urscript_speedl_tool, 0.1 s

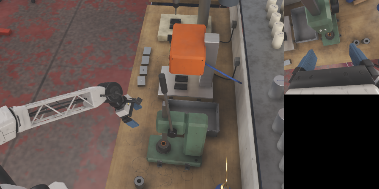R -84 1165 883, 58 81 -9, -15 0 -99, 94. Camera 1502, -4 75 66, 100 5 0

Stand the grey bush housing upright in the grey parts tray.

speedl(in_tool([-0.127, -0.034, 0.201, -0.01, 0.27, -0.03]), a=5)
rq_move(0)
